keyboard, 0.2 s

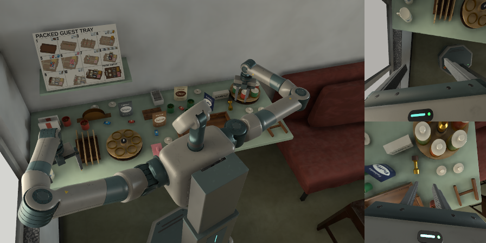R 419 1419 1445, 0 100 0, 98 0 -22, 48. L -480 1267 785, 0 100 0, 84 0 54, 128. Base. Camera 1558, 3 75 66, 100 -4 0

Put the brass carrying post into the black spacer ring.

R> f9
